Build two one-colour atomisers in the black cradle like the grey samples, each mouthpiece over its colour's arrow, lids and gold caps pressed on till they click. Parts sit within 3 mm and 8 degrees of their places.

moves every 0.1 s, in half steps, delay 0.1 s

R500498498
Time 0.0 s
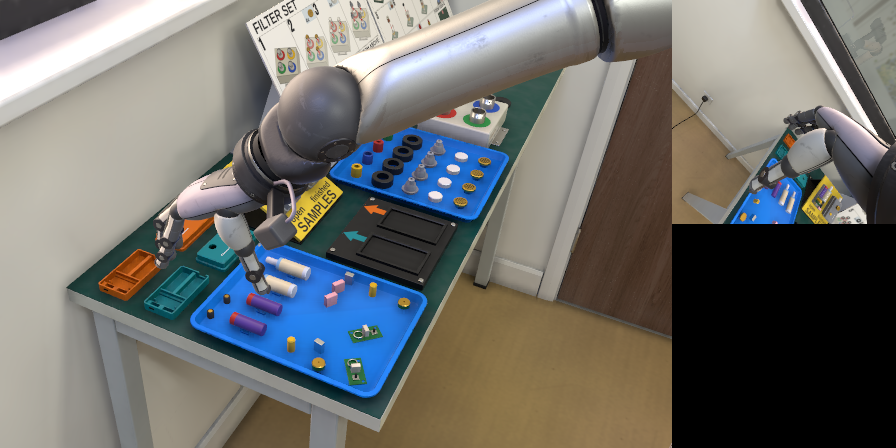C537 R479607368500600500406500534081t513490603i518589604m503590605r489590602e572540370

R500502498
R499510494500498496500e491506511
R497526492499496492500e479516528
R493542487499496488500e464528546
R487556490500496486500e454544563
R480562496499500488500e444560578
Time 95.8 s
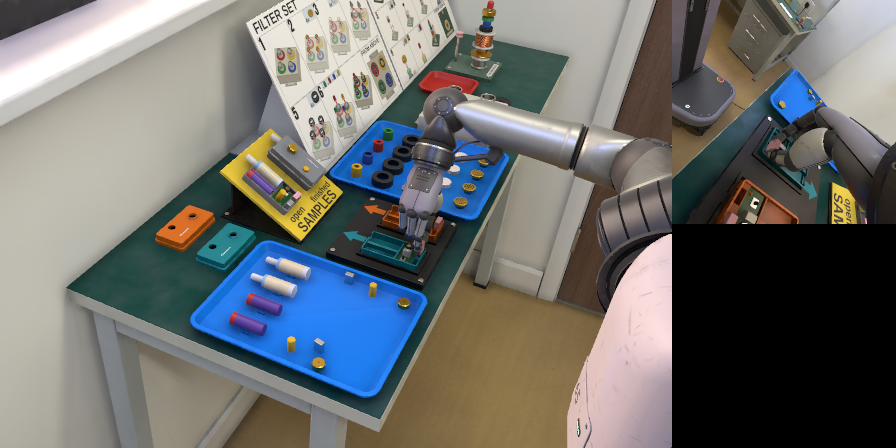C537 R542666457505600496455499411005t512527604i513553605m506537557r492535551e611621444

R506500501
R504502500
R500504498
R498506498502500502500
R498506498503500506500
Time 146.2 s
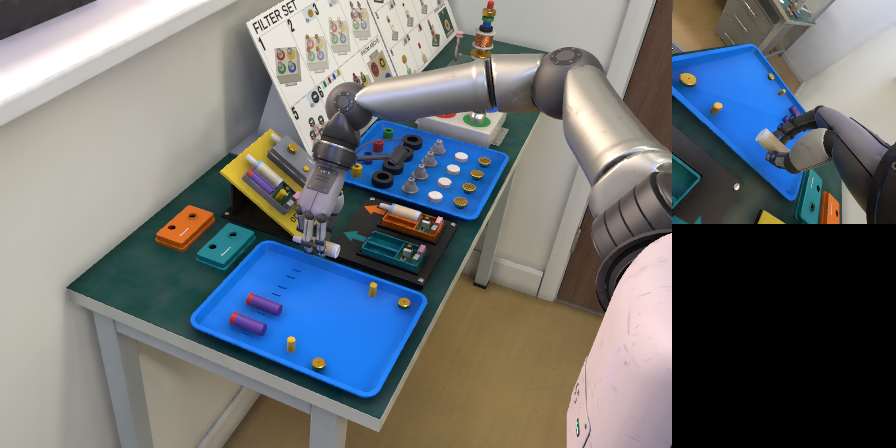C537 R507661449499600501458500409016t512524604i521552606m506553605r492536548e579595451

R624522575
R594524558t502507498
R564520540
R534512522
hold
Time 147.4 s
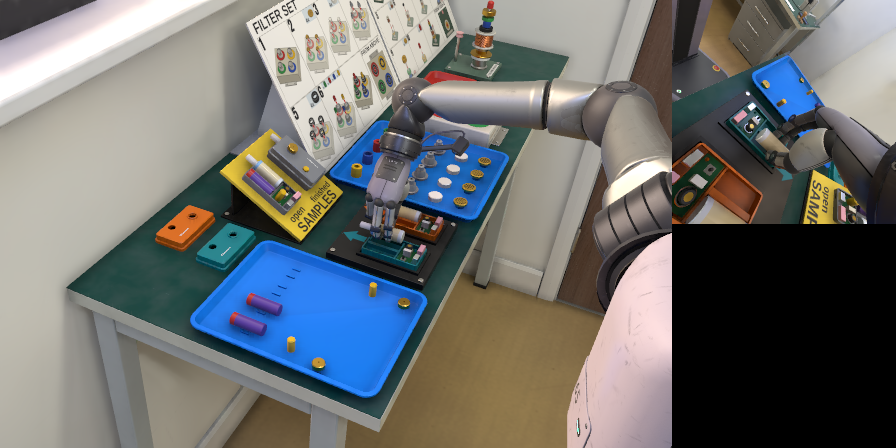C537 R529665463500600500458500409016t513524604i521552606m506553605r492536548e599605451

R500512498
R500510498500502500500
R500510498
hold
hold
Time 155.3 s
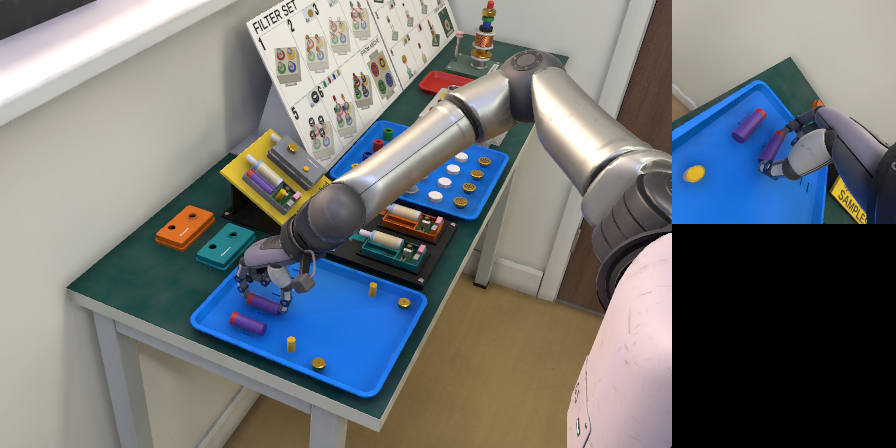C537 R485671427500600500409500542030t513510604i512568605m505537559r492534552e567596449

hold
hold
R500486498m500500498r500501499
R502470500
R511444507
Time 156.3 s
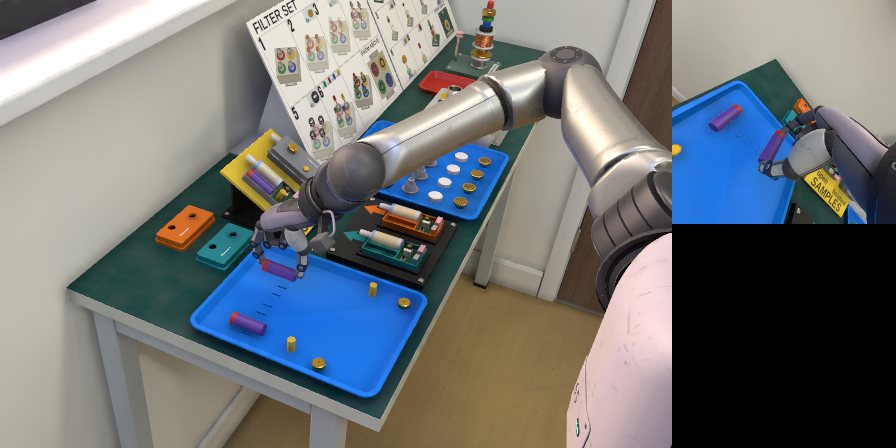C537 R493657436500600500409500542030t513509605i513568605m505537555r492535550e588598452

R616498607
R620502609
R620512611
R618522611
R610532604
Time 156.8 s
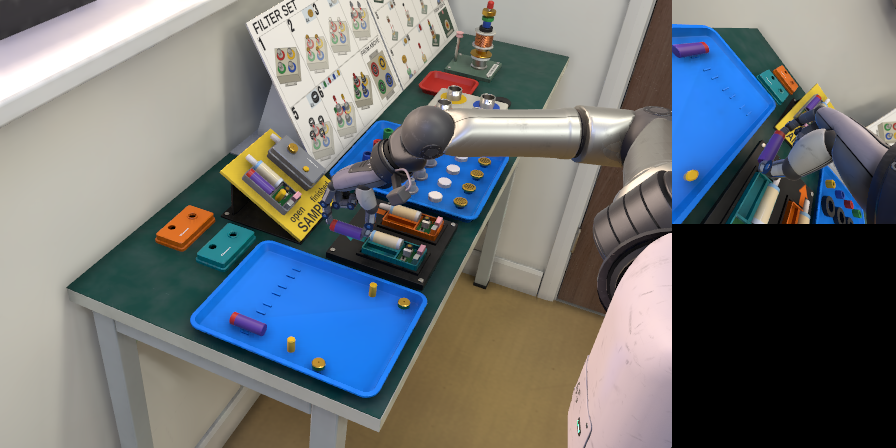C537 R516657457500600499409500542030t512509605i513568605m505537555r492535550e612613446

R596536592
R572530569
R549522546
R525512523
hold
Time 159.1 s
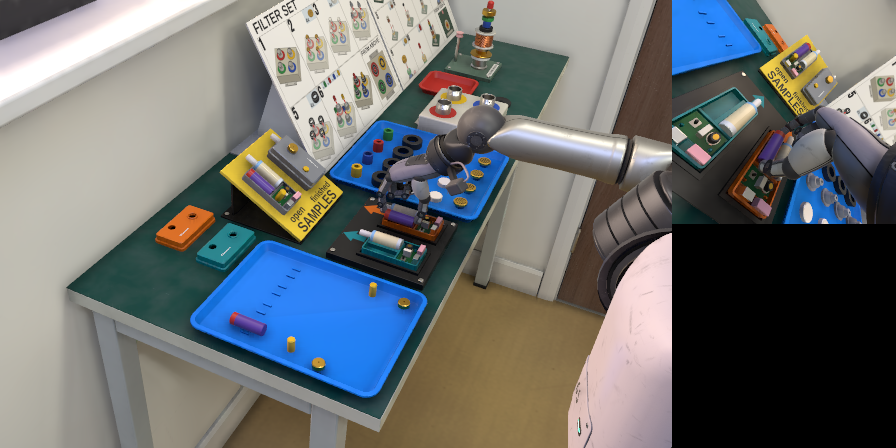C537 R536666477499600500409499541030t513510605i512568605m505537555r492536549e625620437

R498504498
R498508498
R500510498
hold
hold
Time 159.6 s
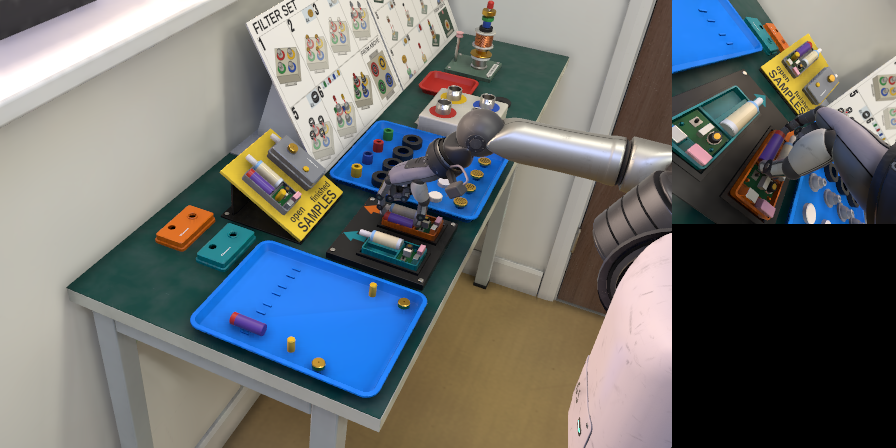C537 R536668477498600500409499541030t513510605i512568605m505537555r492536549e625620437

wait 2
Rt500503500i501497500
Rt500499500i500499500
Rt500498500i500502500
Rt500497500i500503500
Rt500497500i500504500
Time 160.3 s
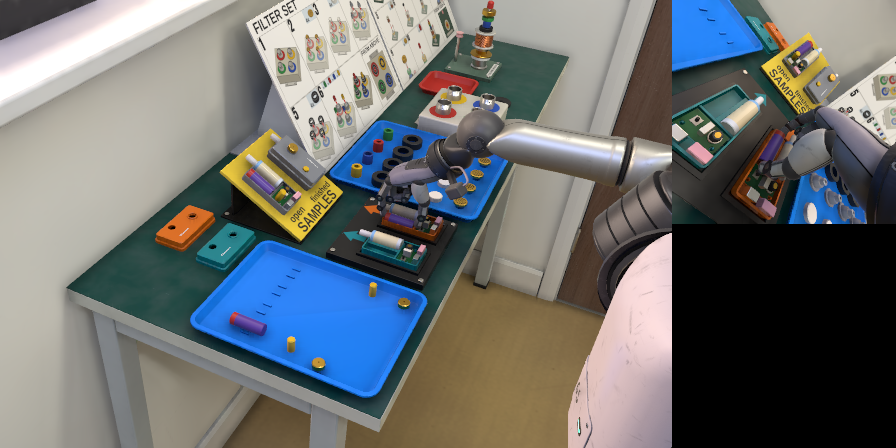C537 R536668477498600500409499541033t513508605i513570605m505537555r492536549e625620437

hold
R498498498
R498494498
R498488498t500498500
R498482498t500499500m500500501r500500501
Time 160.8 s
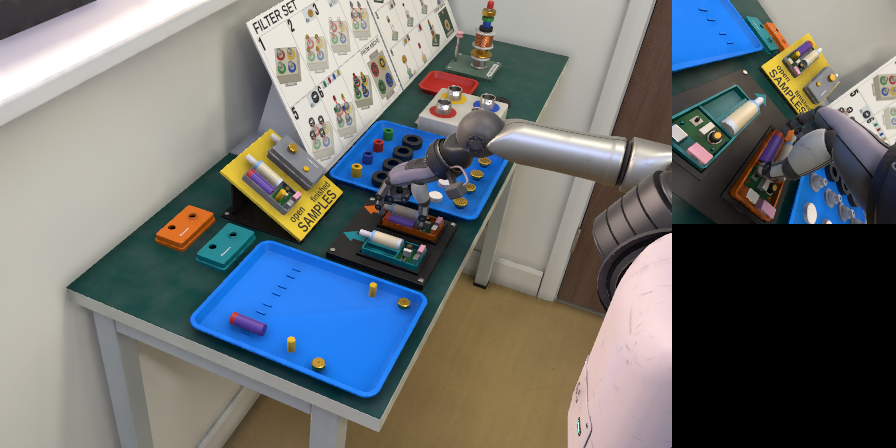C537 R536668477498600500409499541037t513506605i513573605m505537555r492536549e625620437

R500482498m500500504r500499503
R500488498t500501500m500500505r500499504
Rm500500505r500499504
Rm500500504r500499504
hold
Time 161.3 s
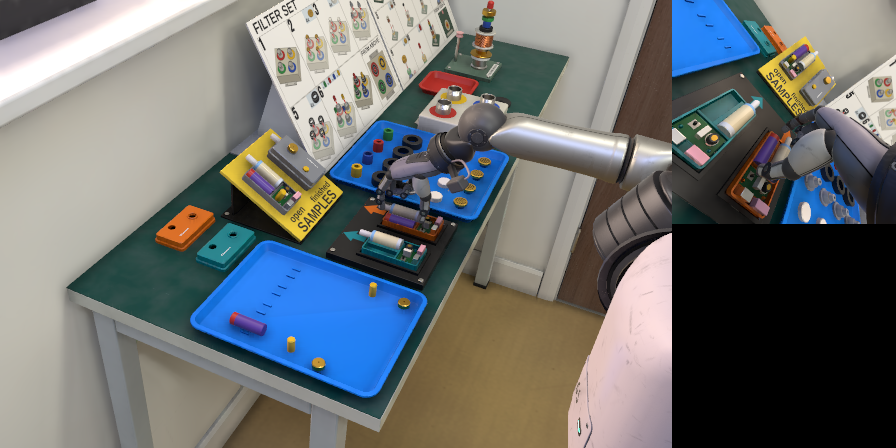C537 R536665477498600500409499541037t513505605i513573605m505537559r492535553e625620437

hold
R489496489t500499500i500501500m500500501
R479490477
R457484455
R438478432
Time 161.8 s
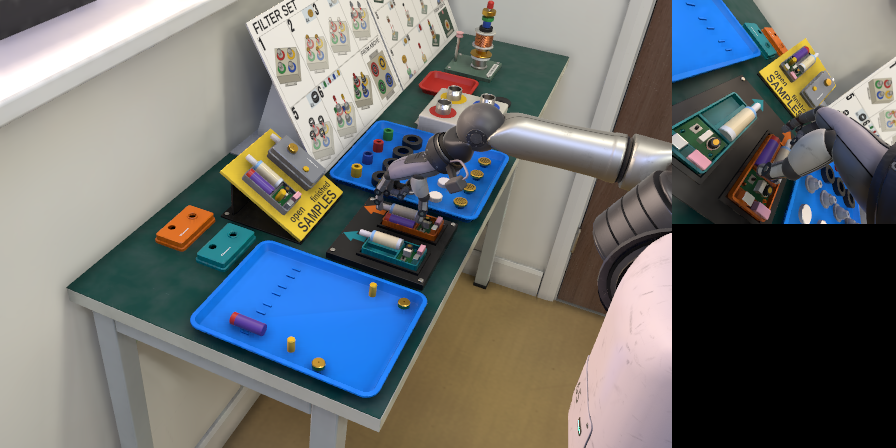C537 R534664474498600500409499541037t513505605i513573605m505536562r492534555e624619438

R414478409
R400482393500500498500
R393488386
R391494382
R391500380
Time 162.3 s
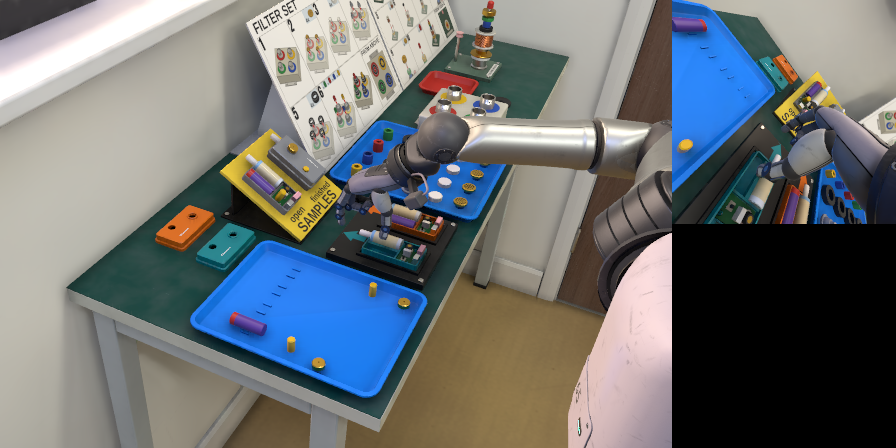C537 R514661454500600500409500541038t513505605i513574605m505537562r492534555e609610447

R389502380
R389506380500502500500
R393510382
R402512390
R415512403
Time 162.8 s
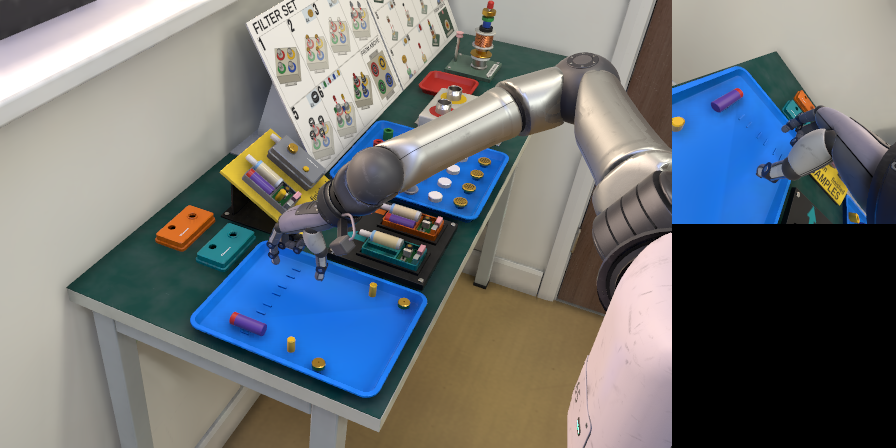C537 R493662432500600501409500542038t513505605i513574605m505537562r492534555e581595451

R436508426
R456504450
R477502473
hold
hold
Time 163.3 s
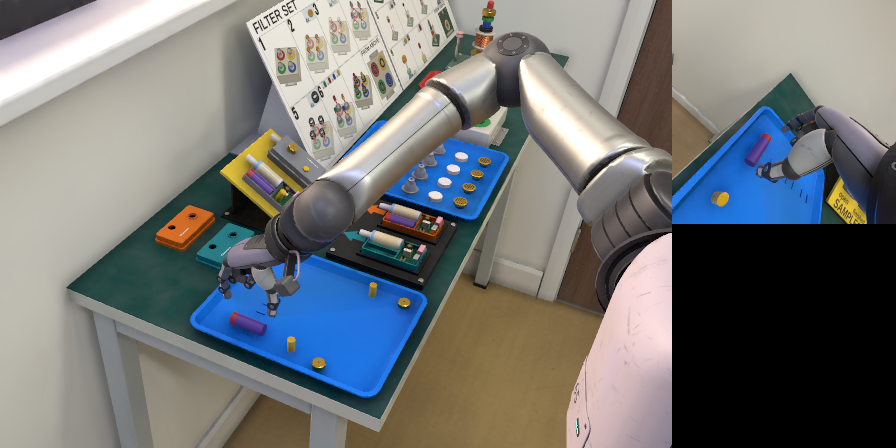C537 R480664417500600500409500542038t513505605i513574605m505537562r492534555e559589446

hold
hold
hold
R502498498
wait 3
R500518498e498514502
R500536498
R500542498
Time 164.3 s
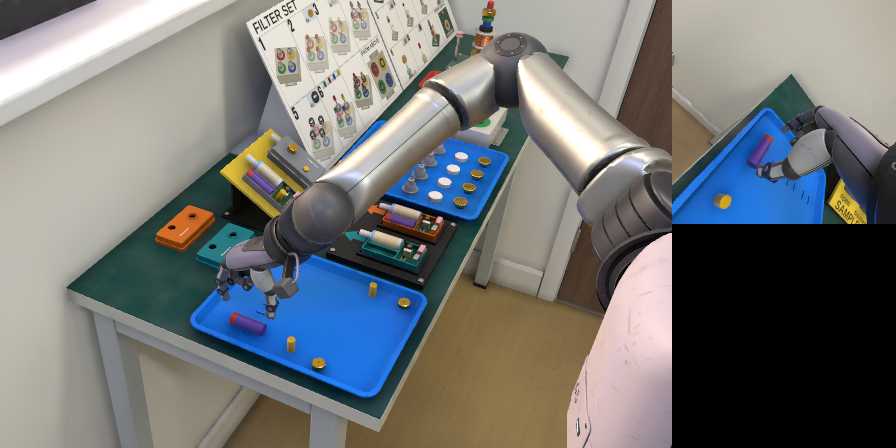C537 R480665417500600500409500542038t513505605i513574605m505537562r492534555e559589446

R500532498
R500518498
hold
hold
hold
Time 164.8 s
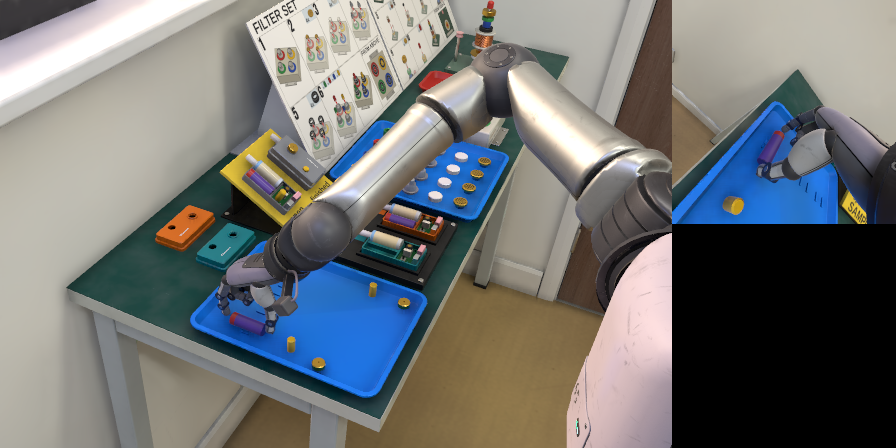C537 R480671417500600500409500542038t513505605i513574605m505537562r492534555e557592445

Rt500502500i500497500
Ri500496500
Rt500503500i500496500
Ri500496500
Rt500502500i500495500
Rt500502500
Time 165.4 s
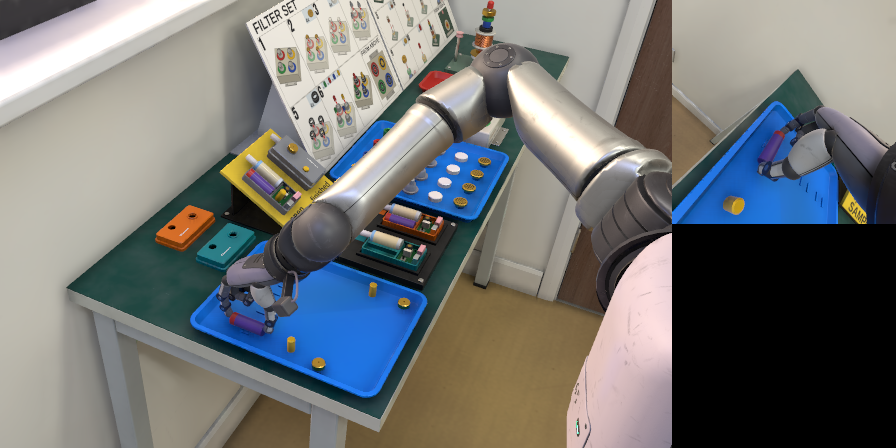C537 R480671417500600500409500542032t513507605i513568606m505537562r492534555e557592445

Rt500498500i500499500
Rt500503500i500496500m500500499r500500499
Rt500506499i501494499m500500497r500500497
hold
Rt500507499i501494499m500500497
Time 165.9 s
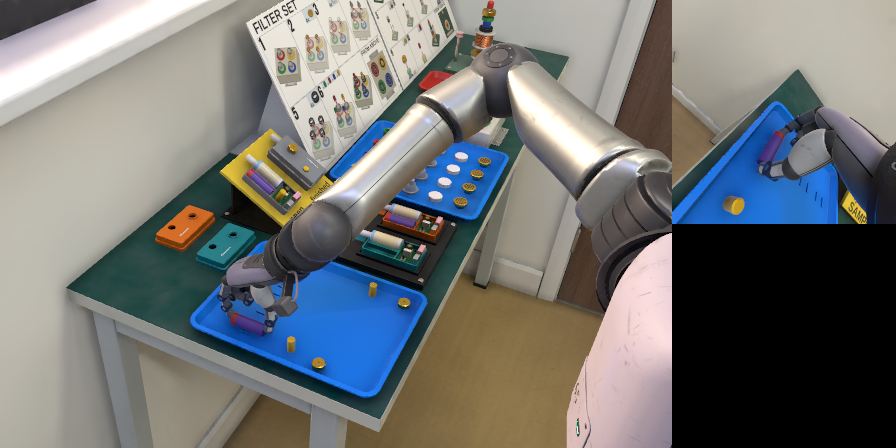C537 R480671417500600500409500542031t513508604i513566605m505537560r492534553e557592445

Rt500508500i500493500m500500497r500500498
Rr500500498
Rm500500497r500500498
hold
R500492498t501507500i501493499r500501498
R500480498
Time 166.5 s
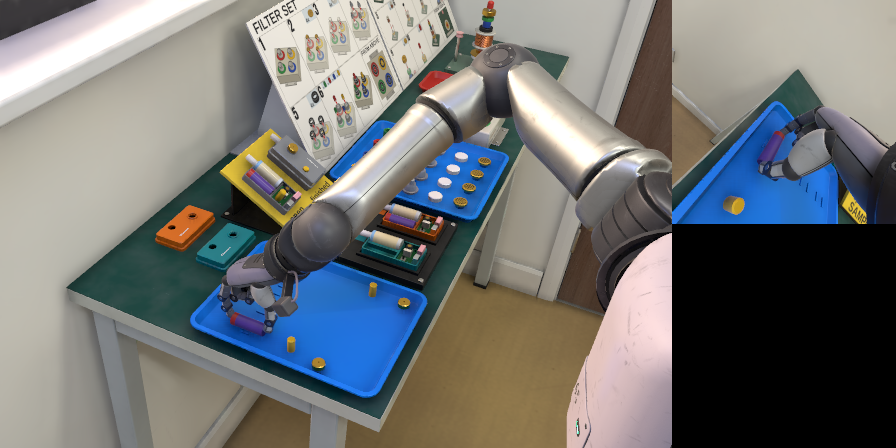C537 R480671417500600500409500542031t513508605i512567606m505537556r492534550e557592445

R507456505
R520432517
R544426537
R573438559
R599460582500500498500
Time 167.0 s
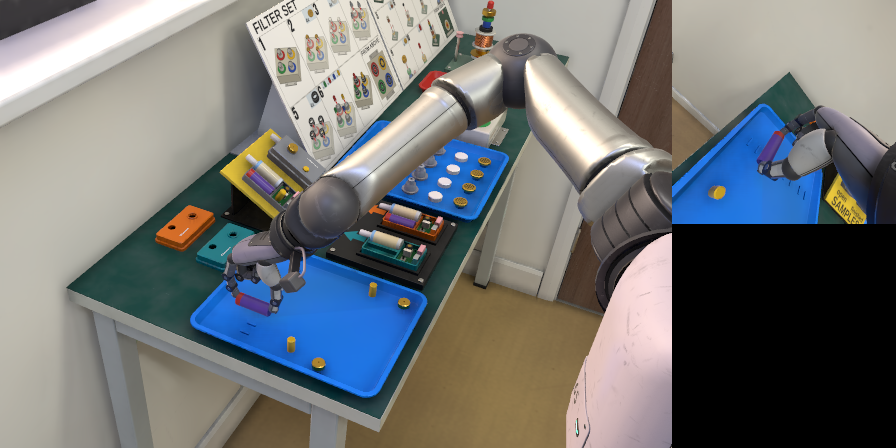C537 R483662420500600500409499542031t513508605i513566605m505537556r492535549e564589448

R615480596
R625496604
R630510606
R627524604e666622445
R617536597500500498500
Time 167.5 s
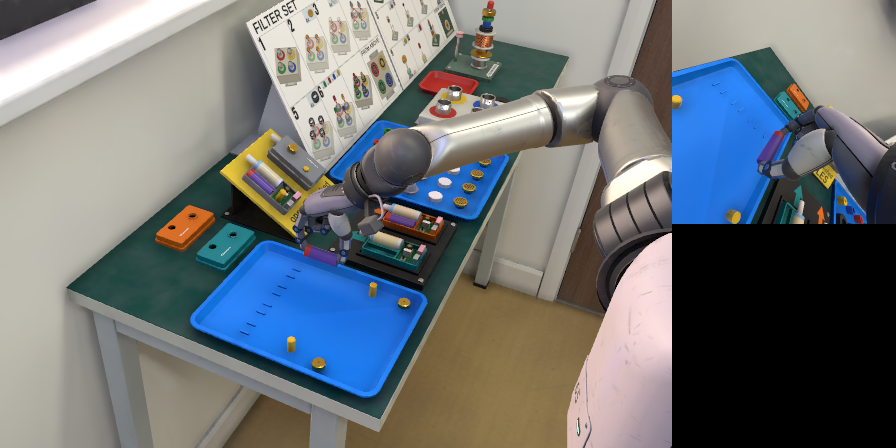C537 R507657441500600500409500542031t513508605i513566605m505537556r492535549e601606450

R599538582
R571532561
R544522537500500498500
hold
hold
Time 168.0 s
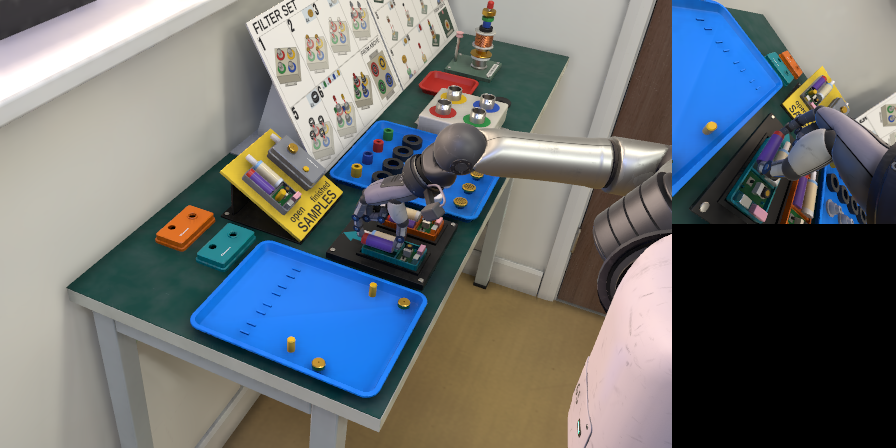C537 R526664457500600500409500542031t513508605i513566605m505537556r492535549e622620439

hold
hold
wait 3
R496498498
hold
hold
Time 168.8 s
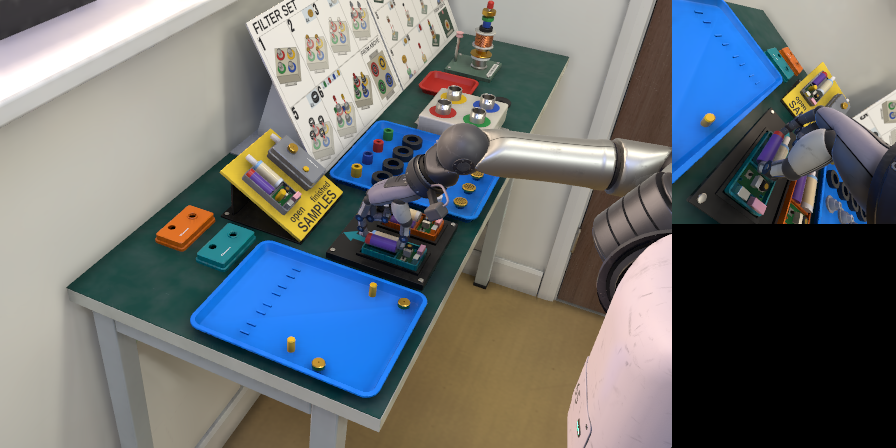C537 R527664458501600500409501542031t513508605i513566605m505537556r492535549e622620439

hold
R500506498502500502500
R500510498
R500510498502500502500
R498506500
hold
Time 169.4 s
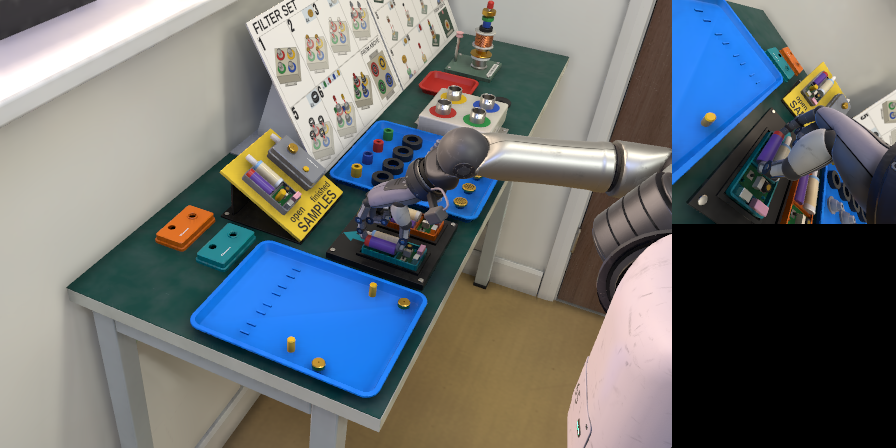C537 R527666458500600500409500542031t513508605i513566605m505537556r492535549e622620439

R496502500
R496502500
R498506498
R500508498t499507499m500501499
R500508498
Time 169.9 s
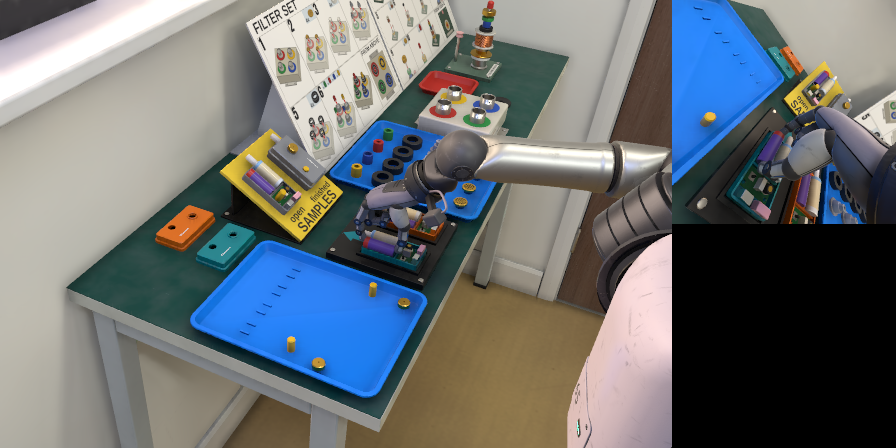C537 R526667458499600500409499542031t513508605i513566605m505537556r492535549e622620439

R500506498
hold
hold
hold
Rt501505500i500495499
Rt500502500i500498500
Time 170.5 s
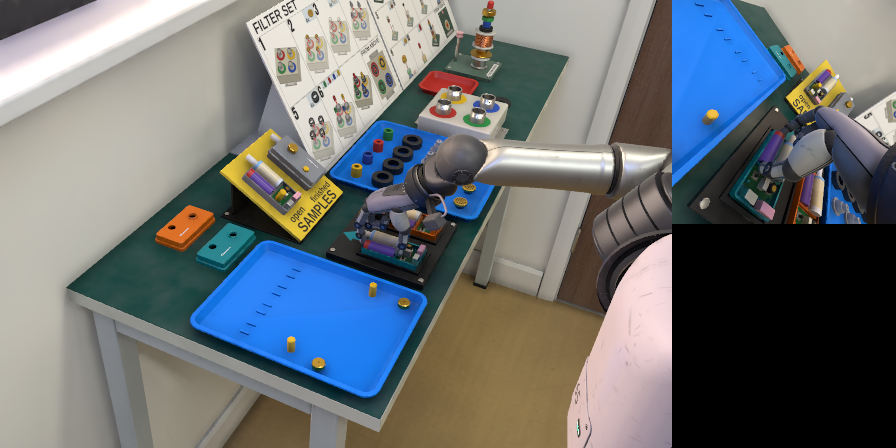C537 R526668458500600501409499542031t512508604i513566605m505538555r492535549e622620439

Rt500499500i500501500
Rt500498500i500502500
Rt500497500i500503500
Rt500496500i500504500
Rt500498500i500504500m500500502r500500501
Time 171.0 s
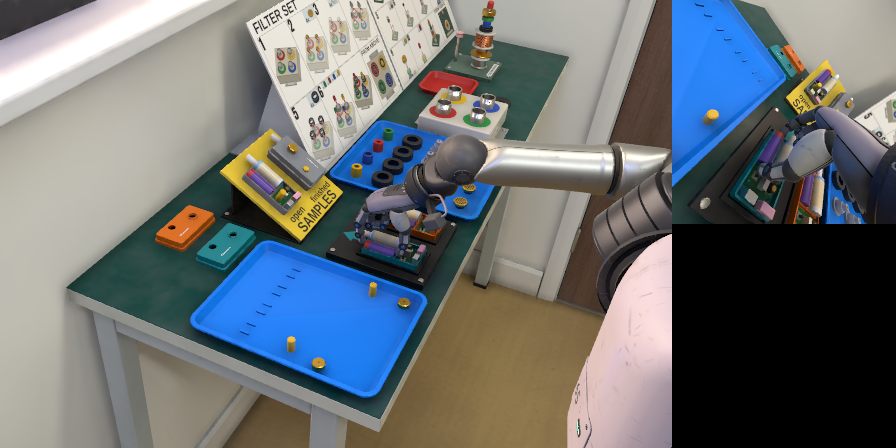C537 R526668458499600500409499542035t512506604i513569605m505538555r492535549e622620439

Rt501500500i500503500m500499503r500499503
Rt500501500
R500494498m500500502
R500488498m500500503r500500503
R500482498m500500504
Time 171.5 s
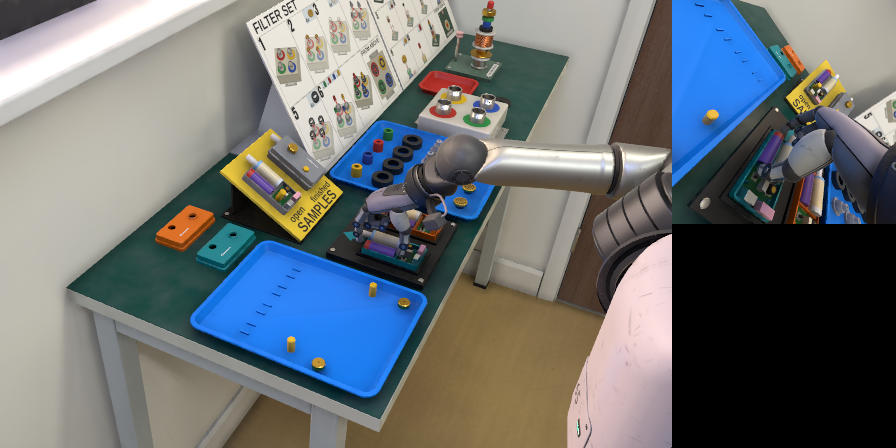C537 R526668458499600500409499542037t512505604i512573605m505537558r492534552e622620439

R498478500r500500503
R498482500m500500502
hold
Rm500500501
hold
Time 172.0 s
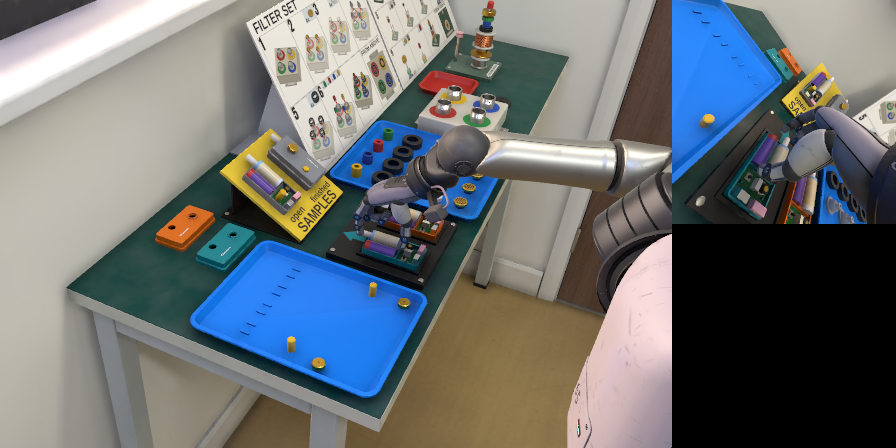C537 R526665458499600500409499542037t512505604i512573605m505537562r492534555e622620439

hold
R497494488500496500500t500509500i500492500
R495492475500492500500t500512500i500488500
R492492451500484500500t500512500i500488500
R490494430500476500500t500510500i500488500
R488496416500470498500t500509500i500495500
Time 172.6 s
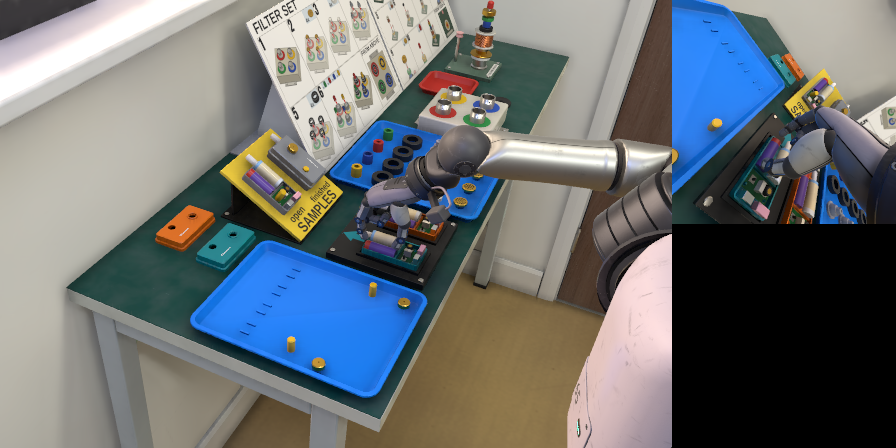C537 R526663453499600500407499536020t512516604i513561605m505537562r492534555e622620439

R486498414500468498500t500504500i500494500
R488498428500474498500t500503500
R492498449498482500500t500501500
R495500471498490500500t501506499i501493498m500500498r500500499
R498500486t500501500i500498500m501500500r500500501
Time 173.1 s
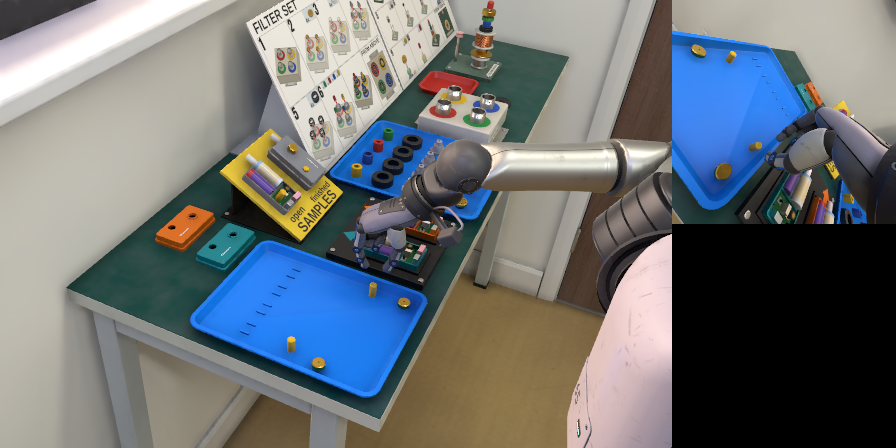C537 R524663438500600500402500518010t512523604i513554606m505537562r492534555e621618440

Rt500501500i500501500m500500501
Rm500500501r500500501
hold
hold
R498518500
R498538500
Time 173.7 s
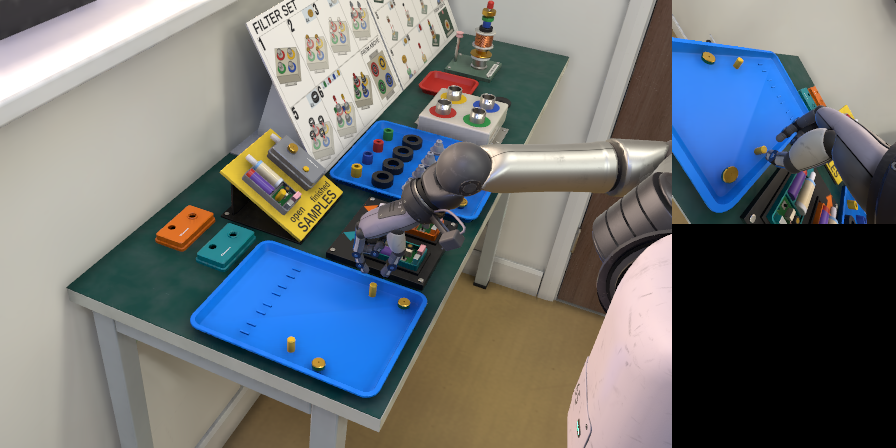C537 R523663437500600500401500517008t513525604i513554605m505537562r492534556e621618440

R498542498e498506500
R498534498
hold
R500508498
hold
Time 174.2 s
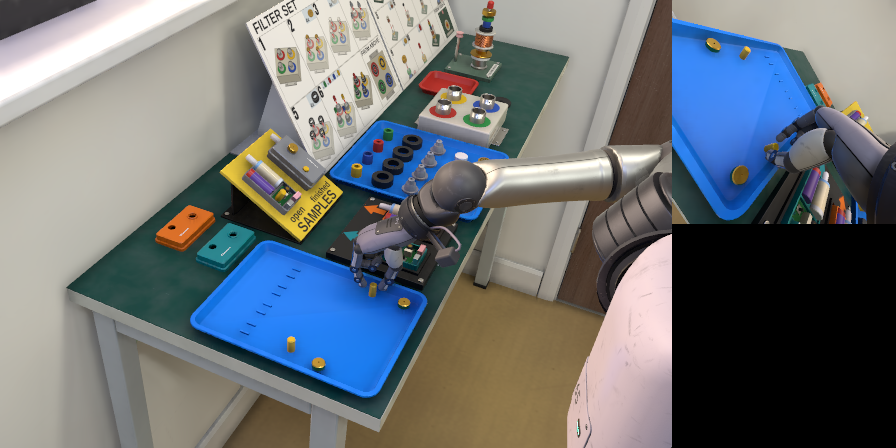C537 R523670437500600500401500517008t513525604i513554605m505537562r492534556e620619440

hold
hold
Rt500504500i500497500
Rt500505500i500496500
Ri500496500
Rt500504500i501495500
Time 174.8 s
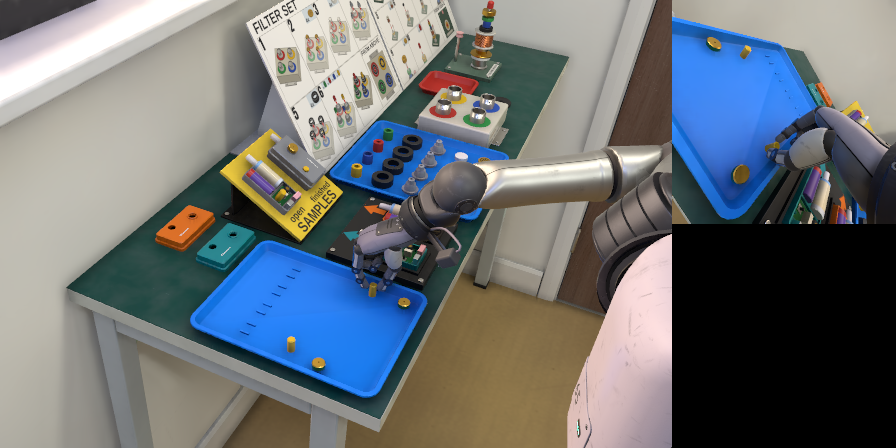C537 R523670437500600500401500517003t513528604i513551605m505537562r492534556e621619440

Rt500504500i501495500
Rt500503499i500497499r500500499
Rt500505498i500495498m500500497r500500497
hold
Rt501508498i501493498
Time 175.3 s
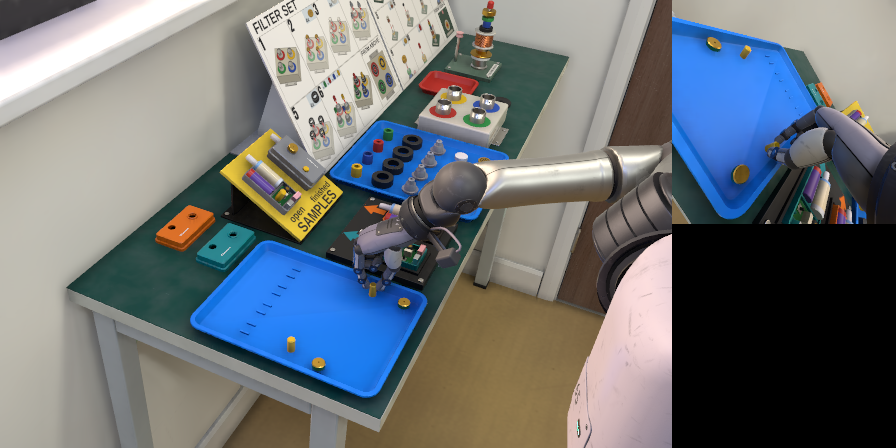C537 R523670437500600500401500517001t513529604i513549605m505537560r492534553e621619440

Rm500500497r500500498
Rr500500498
hold
Rm500500498r500501498
R498492498
R498482498
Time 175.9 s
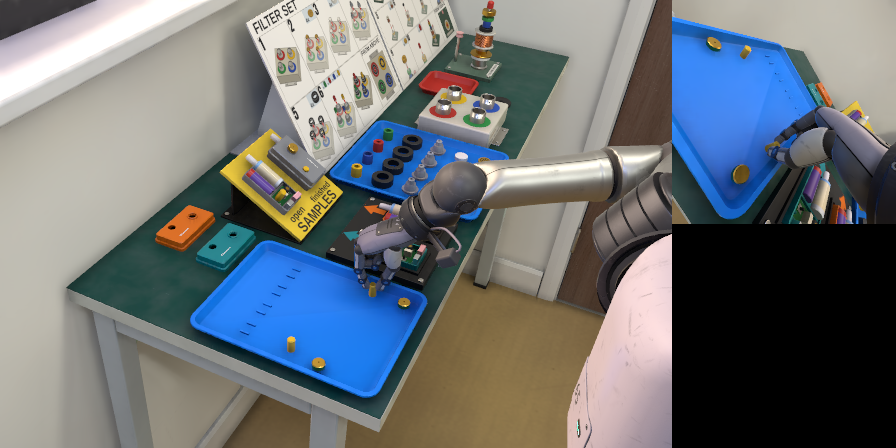C537 R523670437500600500401500517000t513530605i513549606m505537557r492534550e621619440

R502462504
R510442517500504502500
R524438539500508502500
R541450565502514504500
R557470593502520504500
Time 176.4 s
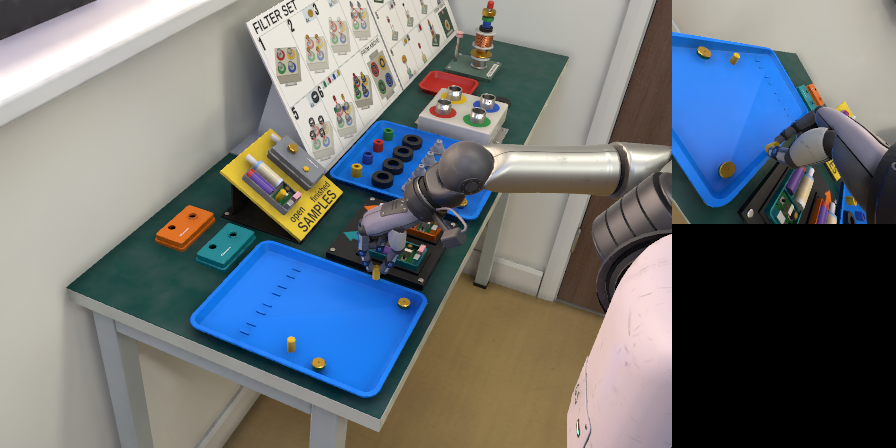C537 R525662440499600500402499519000t513530605i513549606m505537556r492535550e623620438

R571488615501526506500e548526449
R576502624501526506500e542524453
R573516617501526506500e531520461
R559522596502520504500e519516474
R542522568502516502500
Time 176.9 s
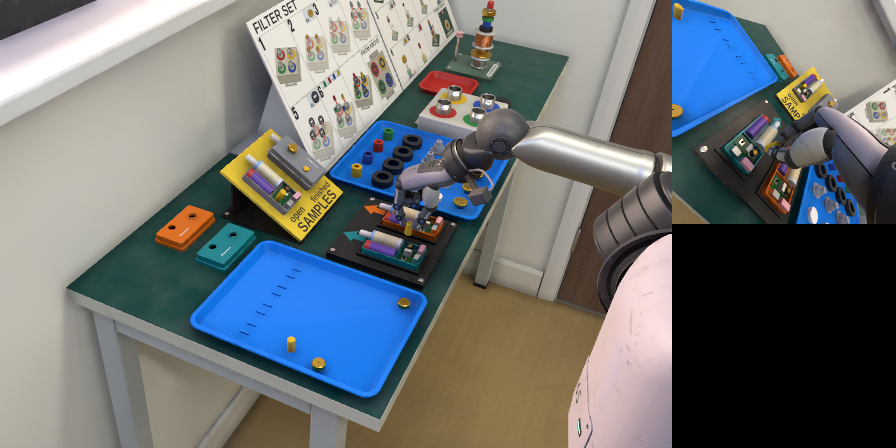C537 R540660465494600501407495537000t513530605i513549606m505537556r492535550e633625428

R525516541
hold
hold
R500500500
hold
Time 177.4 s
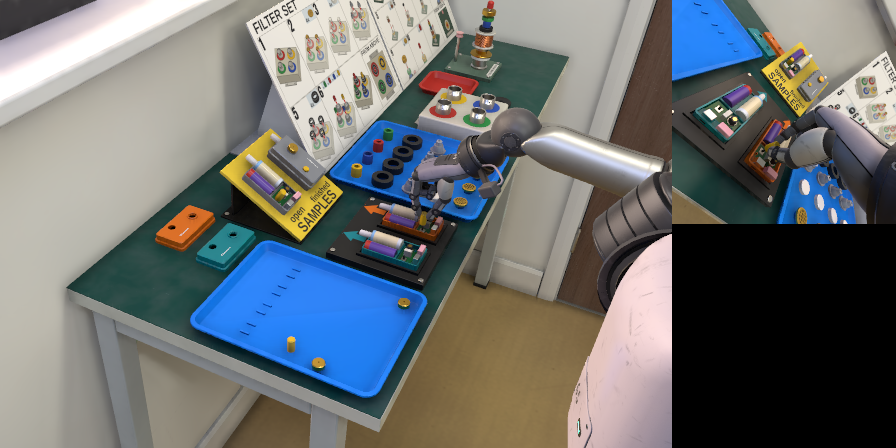C537 R545663473494600502409494541000t513530605i513549606m505537556r492535550e634625427

hold
R498504498
R498508498502502498500
R498512498
R498512498
R498510498500500500500
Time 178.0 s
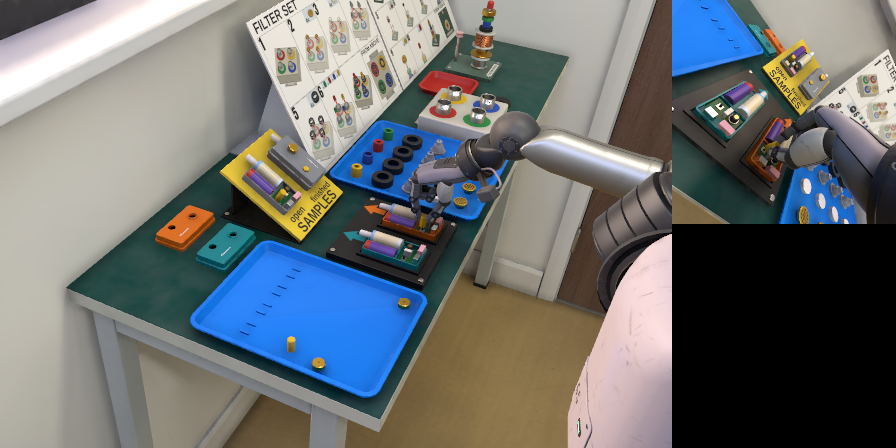C537 R545664473495600503410494542000t513530605i513549606m505537556r492535550e634625427

R498508498
hold
hold
hold
Rt501505499i501495499
Rt500502500i500498500
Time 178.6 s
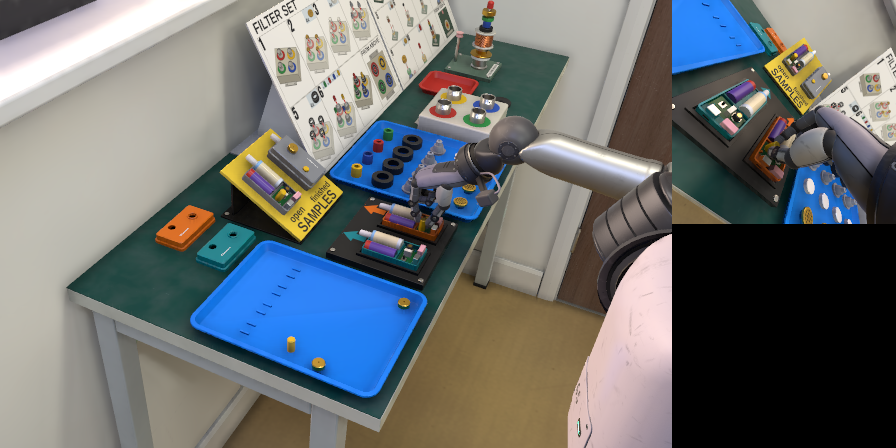C537 R545666473494600502410494542000t513530605i513549606m505537556r492535550e634626427

Rt500499500i500501500
Rt500498500i500502500
Rt500497499i500503499
Rt500496500i499504500
Ri499504500m500500501r500500501
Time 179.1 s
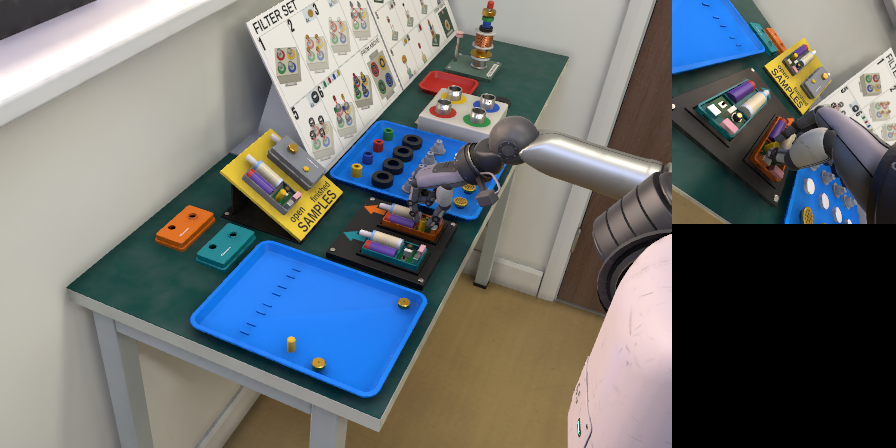C537 R545666473494600502410494542004t513527604i513551606m505537556r492535550e634626427

Ri500502500m500499503r500499503
Rt500498500
Rm500500502
Rt500498500m500500501r500500501
R500496498
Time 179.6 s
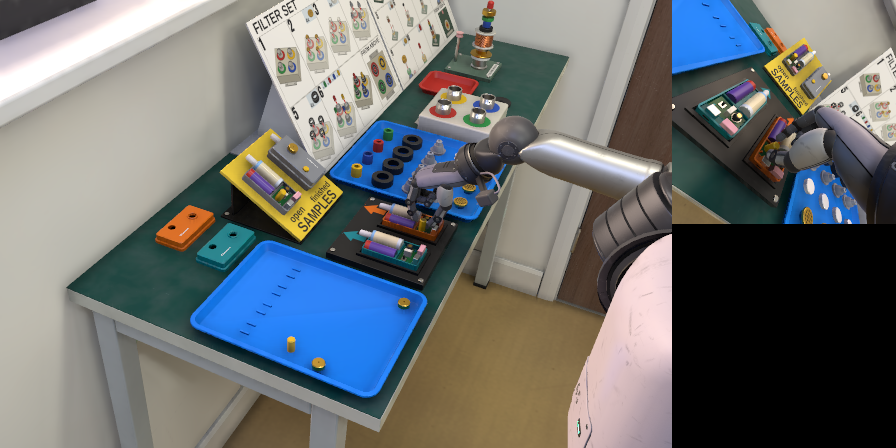C537 R545666473494600502410494542007t513525604i513554606m506536559r492534553e634626427

R500490498t500498500m500500501
R500484498
R498480498
Rt500501500m500500502r500500501
R498492500t500501500r500500502
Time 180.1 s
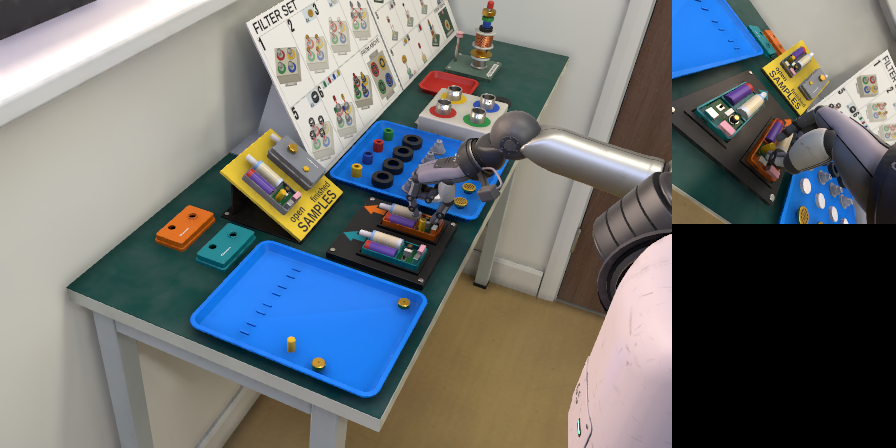C537 R545663473494600502410494542009t512524604i513554606m506536560r492534553e634625427

hold
hold
hold
R491498489
R481498476
R462500451m500500501
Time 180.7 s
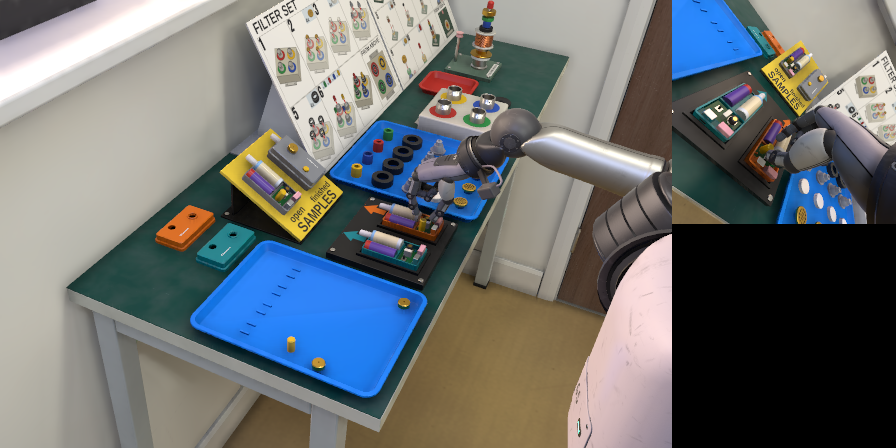C537 R545663472494600502410494542008t513524604i513554606m506536562r492534555e634625427

R442500427498500498500e481500520
R423500402e468498532
R411498385498500496500e450494546
R404498376
R401498371498500498500
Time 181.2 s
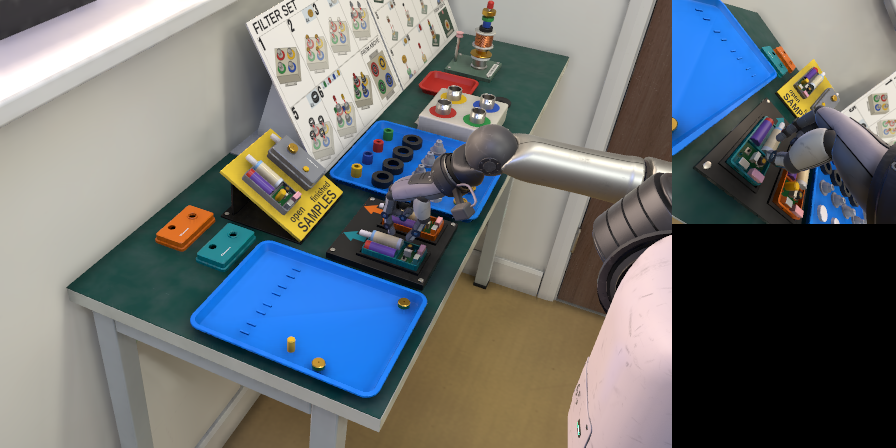C537 R532663457496600502409496542008t513524604i513554606m506536562r492534555e629624432

R401498371498500498500
R403498372498500498500
R408498378498500498500
R413500387498500498500e309348544
R418500394498500498500e306360509
